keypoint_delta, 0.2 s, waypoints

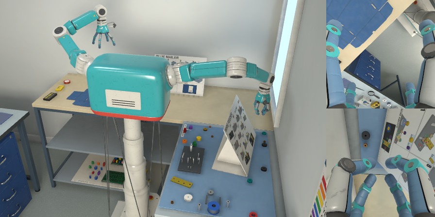R 556 937 1610, 0 100 -1, -58 0 81, 24, tips 0 -19 123, 19 0 123, 0 19 123, -19 0 123. L -397 688 2099, 0 100 0, 98 0 -21, 126, tips 0 73 123, 73 0 123, 0 -73 123, -73 0 123. Base. Camera 1175, 0 49 87, 100 0 0

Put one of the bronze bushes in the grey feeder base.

R512528503503500498497500504t500500500i500500500m500501500r500500500 L500500500500500501500500499 B500500500
